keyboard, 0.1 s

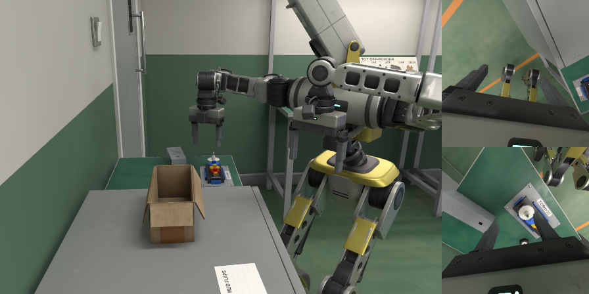R -44 398 1264, 0 100 0, 91 0 -41, 74. L 226 314 864, 0 100 0, -73 0 69, 110. Base. Camera 503, 0 31 95, 100 -1 0

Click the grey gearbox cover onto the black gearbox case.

R> a6 w4 e8
